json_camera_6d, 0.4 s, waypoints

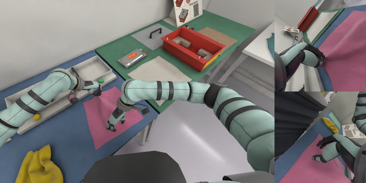R -86 151 540, -2 58 81, -80 48 -36, 33, tips 13 17 105, 21 62 107, 6 64 106. L -207 14 627, 0 56 83, -78 52 -35, 0, tips 14 -36 103, 20 -46 105, 5 -44 104. Base. Camera 577, 1 -57 -82
{"right": {"position": [-0.086, 0.151, 0.540], "rotation": [0.605, 0.655, -0.453, -0.796, 0.484, -0.363], "gripper": 0.033, "thumb": [0.013, 0.017, 0.105], "index": [0.021, 0.062, 0.107], "middle": [0.006, 0.064, 0.106]}, "left": {"position": [-0.207, 0.014, 0.627], "rotation": [0.631, 0.640, -0.438, -0.776, 0.524, -0.352], "gripper": 0.000, "thumb": [0.014, -0.036, 0.103], "index": [0.020, -0.046, 0.105], "middle": [0.005, -0.044, 0.104]}, "base": [0.000, 0.000, 0.000]}

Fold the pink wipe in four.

{"right": {"position": [-0.092, 0.158, 0.550], "rotation": [0.603, 0.656, -0.455, -0.798, 0.484, -0.360], "gripper": 0.046, "thumb": [0.012, 0.010, 0.104], "index": [0.021, 0.068, 0.106], "middle": [0.006, 0.068, 0.106]}, "left": {"position": [-0.207, 0.015, 0.626], "rotation": [0.631, 0.641, -0.437, -0.776, 0.527, -0.347], "gripper": 0.000, "thumb": [0.015, -0.047, 0.098], "index": [0.018, -0.038, 0.102], "middle": [0.005, -0.039, 0.100]}, "base": [0.000, 0.000, 0.000]}
